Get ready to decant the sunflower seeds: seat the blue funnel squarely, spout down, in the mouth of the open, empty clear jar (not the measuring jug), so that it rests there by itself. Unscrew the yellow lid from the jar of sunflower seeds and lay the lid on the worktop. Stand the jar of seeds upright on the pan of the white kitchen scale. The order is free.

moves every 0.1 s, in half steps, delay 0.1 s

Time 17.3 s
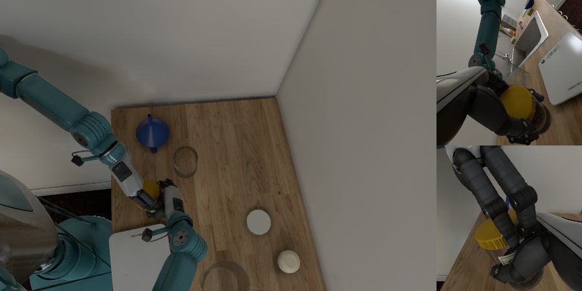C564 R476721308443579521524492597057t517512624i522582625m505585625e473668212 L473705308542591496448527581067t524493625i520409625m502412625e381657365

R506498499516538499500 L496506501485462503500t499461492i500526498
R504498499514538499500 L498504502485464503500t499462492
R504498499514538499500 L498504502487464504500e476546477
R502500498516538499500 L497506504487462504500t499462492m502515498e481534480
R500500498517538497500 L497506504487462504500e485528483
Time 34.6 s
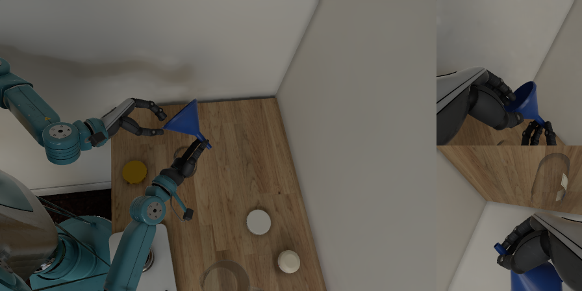C564 R509688338560452565502581559011t515533624i521558625m504559625e454688227 L482672342588547497493506400025t516474625i521433625m504433626e380662362

L531516498e518498479
L518510499
hold
hold
L498500500
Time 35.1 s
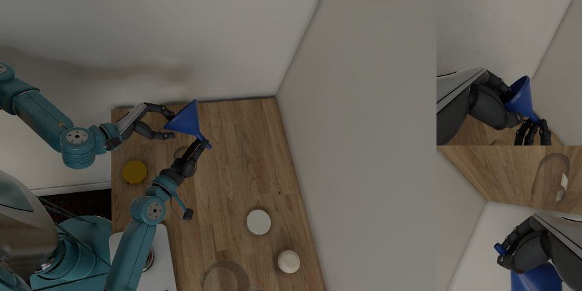C564 R509688338559452565502581559011t515533624i521558625m504559625e455689227 L487675342588547498494506400025t516474625i521433625m504433626e384662358

Lt500496500i500501501m500504500
Lt500494500i500504501m500506500
Lt499494499m500506499
Lt499494500i500507500m500506500
Lt500495500i500507500m500506500
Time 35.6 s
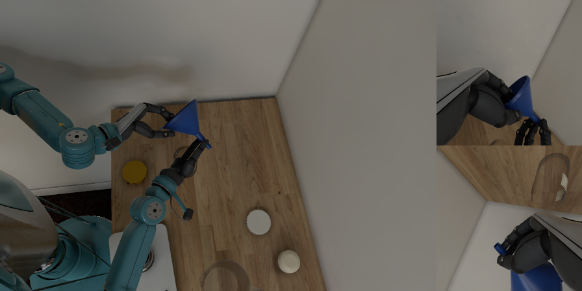C564 R509688338559452565502581559011t515533624i521558625m504559625e455689227 L487675342588547498494506400014t515467624i521438626m504439625e384662358

Lt500496500i500507499m500505500
Lt500495499i500508499m500506499
Lt500495500i500507500m500506500
Lm500505500
Lt501492497i500505497m500502498
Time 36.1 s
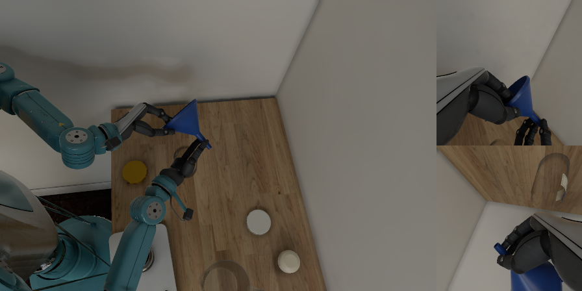C564 R509688338560452565502581559011t515533624i521558625m504559625e455689227 L487675342588547498494506400001t515463625i521447626m504446626e384662358

Lt502482492i499510494m500504496
Lt503474487i499514492m501507495
Lt502482493i499510495m501505497
Lt502485494i498509496
hold
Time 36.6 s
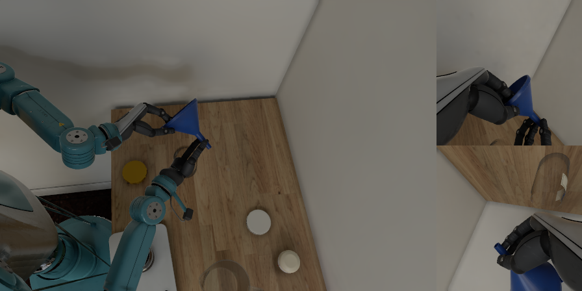C564 R508688338559452565502581559011t515533624i521558625m504559625e455689227 L487675342588547498494506400000t515461624i522448625m505446625e384662358

hold
Rt501509498i500494498m500496499
Rt501500500i500501500m500499500
Rt500499500m500501500
Rt500499500i500502500m500502500
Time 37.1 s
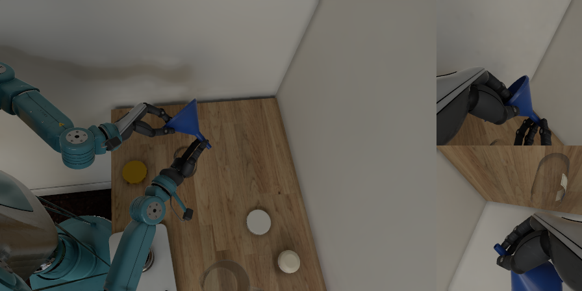C564 R508688338559452565502581559013t515531624i521559625m504559626e455689227 L487675342588547498494506400000t515461624i520447625m505446625e384662358

Rt500499500i500502500m500503500
Rt500498500i500503500m500503500
Rt500494500i500508500m500507500
hold
Rt500497500
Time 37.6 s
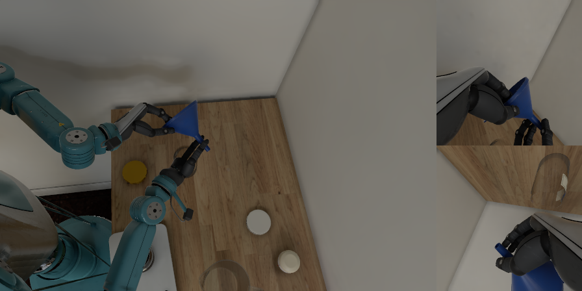C564 R509688338560452565502581559024t515526624i521565625m504565625e455689227 L487675342588547498494506400000t515460623i520447625m505446624e384662358

hold
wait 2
R498502498
R493504493
R490508488e490498488
R486512485e486498485
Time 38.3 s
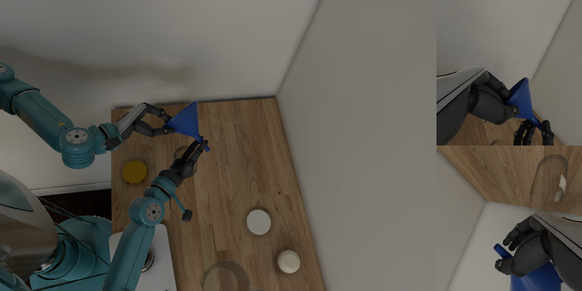C564 R508689337560452564502581559028t515525624i521568625m504568626e454689226 L487675342588547498494506400000t515460623i520447625m505446624e384662358

R483512483e483500483 L500500500504502503500
R479514480e481500480 L500500498511506506500
R480514476e478498478 L501500496518510511500
R479512470 L501500496524514515500
R480508466 L499500496527516517500
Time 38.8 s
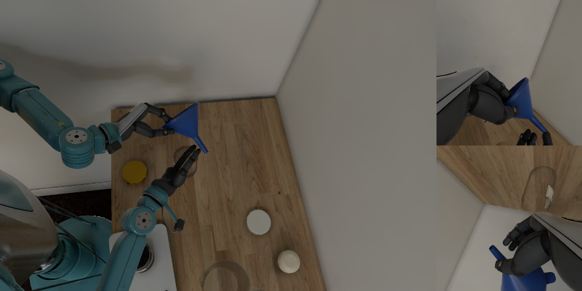C564 R502692330560452565502581559028t515525624i521568625m504568626e448688219 L487675342585553498487517402000t515460623i520447625m505446624e384659359

R482506466 L499502494529516518500
R484504465 L501500494529516518500
R484502465 L501502494529516518500
R486500463 L499504494529516518500t501486494i500511495e501492506
R486498463 L499506494529516518500
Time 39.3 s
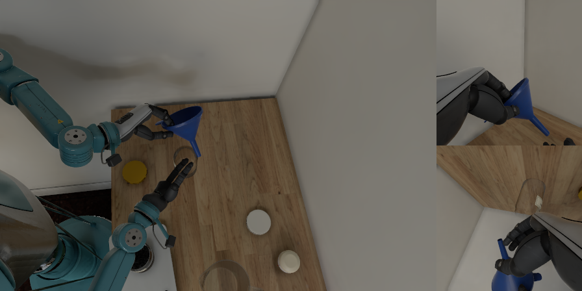C564 R498693322559452565501581558028t515525624i521568625m504568626e441687213 L487676340575566502470537412000t515460623i520447625m505446624e385655362

R486500463 L501506494527516517500e500496502
R486500463 L501508494527516517500e498504500
R484500463 L499512494529516518500e496510497
R484498465 L499516494529516518500e497510495
R486498467 L501518494529516518500e497510495
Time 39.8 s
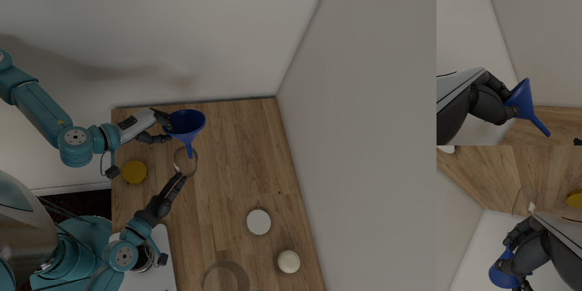C564 R494693312560452565501581558028t515525624i521568625m504568626e432683205 L486679339564576511450552430000t515461623i520447625m505446624e385655362

R488500467 L501520492529516518500e497512493
R489500472 L501522492527516517500e499510494
R492500476 L499522494528516515500e499508494
R493500480 L499520494526514515500e499506496
R495500485 L501516496520512512500e499506494
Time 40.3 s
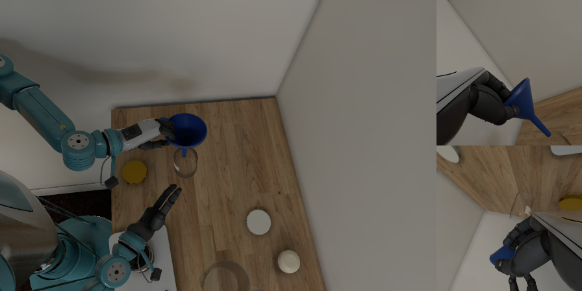C564 R491693303559452565502581558028t515525624i521568625m504568626e423679200 L486685338554581524432558456000t515461623i520447625m505446624e385658360

R496500491 L501510496513508508500e499508496
L500504498
hold
hold
hold
L498516498505500493500e492520488
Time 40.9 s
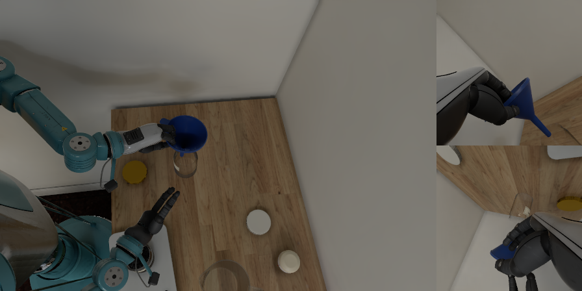C564 R491693302559452565502581559028t515525624i521568625m504568626e422679200 L486687337551581527428558462000t515461623i520447625m505446624e384659359

L499536496510500488500e482544476
R500500498 L497554493512500488500t500485494e476558465
L499564496512500490500t500486495i500510496e479554462
L499568496507500493500e479548460
L498566498503500496500e484536463
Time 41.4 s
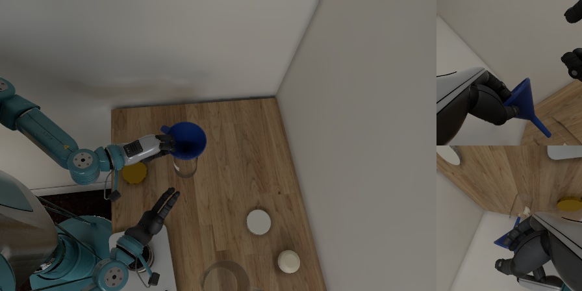C564 R491693302559452565502581559028t515525624i521568625m504568626e421679200 L486700336558574534434568468000t515461623i521447625m505446624e379672350

L500560500
L500550500
L500536500
L500522500
L498512500
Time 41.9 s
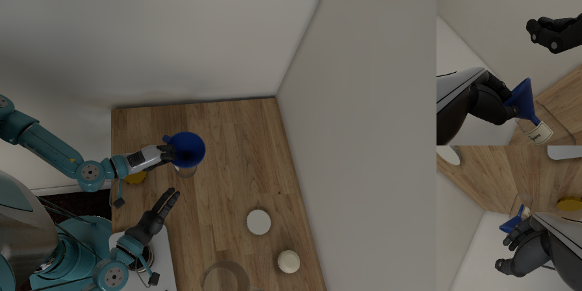C564 R491693302559452565502581559028t515525624i521568625m504568626e421679200 L486712336559573535434568468000t515461623i521447625m505446624e378675345

hold
L500500500
hold
hold
hold
Lt500493498i500505498m500503499
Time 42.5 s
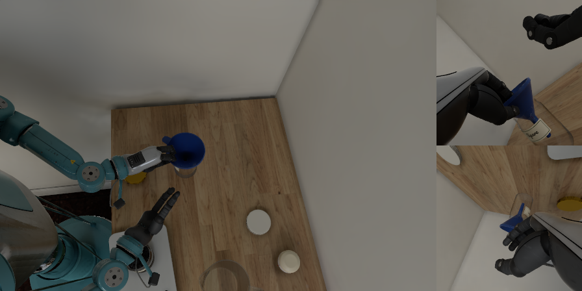C564 R491693302559452565502581559028t515525624i521568625m504568626e421679200 L486713336559573535434568468000t515461623i521447625m505446624e378675344

Lt500499500i500501500m500501500
Lt500501500i500499500m500499500
Lt500501500i500498500m500498500
Lt500502499i500498499m500497499
Lt500502500i500497500m500497500
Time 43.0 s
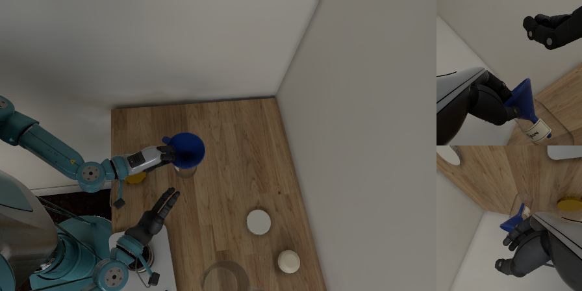C564 R491693302559452565502581559028t515525624i521568625m504568626e421679200 L486713336559573535434568468003t515463624i521445625m505445625e378675344

Lt500509500i500490500m500491500
Lt500509501i500489501m500490501
hold
Lt500504500
Lt500502500
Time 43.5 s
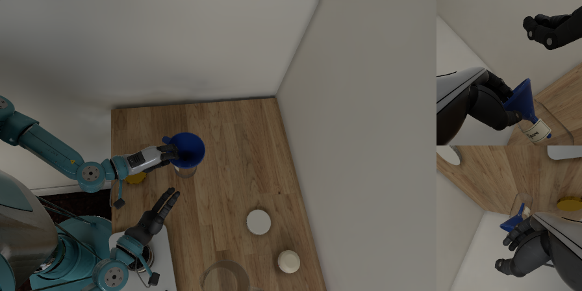C564 R491693302559452565502581559028t515525624i521568625m504568626e421679200 L486713336559573535434568468022t515472624i521434625m505434625e378675344

hold
L492490497
L478474488
L465458481
L458448476e479506527
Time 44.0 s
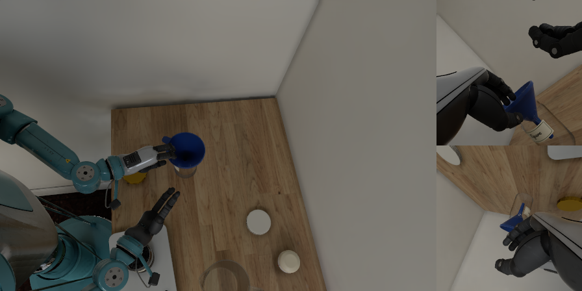C564 R491693302559452565502581559028t515525624i521568625m504568626e421679200 L483709334559573535434568468025t515474624i521433626m505433625e377676346

L452440471e481504527
L445432466e480504523
L445436468t500505500i500494500m499494500e483504515
L454448473t500511500i500489500m499489500e488502508
L473468483t500516500i500484500m500484500
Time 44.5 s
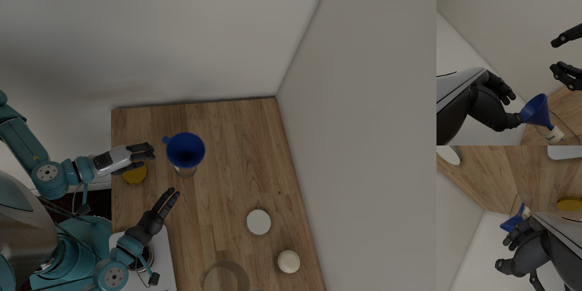C564 R491693302559452565502581559028t515525624i521568625m504568626e421679200 L469692327559573534434568468031t515476624i521430626m504430625e371677352

L491486494m500488500
hold
L500500500
hold
R504490501t501496500i500505500m500505500
R513472498t501490500i500511500m500511500
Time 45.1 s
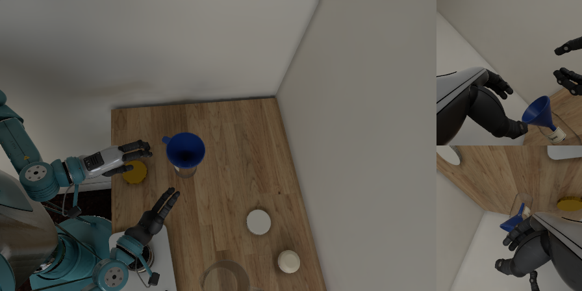C564 R491693302559452565502581559029t515525624i521568625m504568626e422678199 L467690325559573535434568468059t515490624i522416626m504416625e370678353

R521450498t500490500
R527434497t500493500
R527436499
R523448498i500501500
R514466499e541474487
